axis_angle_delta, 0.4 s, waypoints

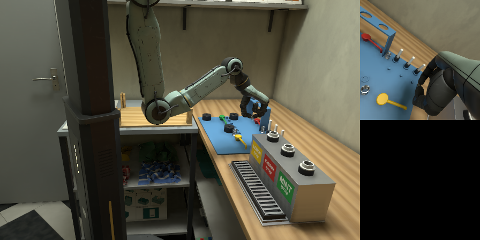R 534 -137 143, 1 0 -100, 86 -51 1, 1, tips 22 41 129, 24 67 132, 8 54 76, -13 51 67. Base. Camera -309 -800 533, 53 77 -37, 83 -56 3

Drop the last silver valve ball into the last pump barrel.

position: -6.8 -13.1 3.5; rotation: -0.67 0.66 -0.34 0.5; gripper: 0.0; thumb: 0.0 0.6 -0.3; index: 0.1 -0.7 -0.3; middle: 0.0 0.0 0.0; ring: 0.0 0.0 0.0
base: 0.0 0.0 0.0
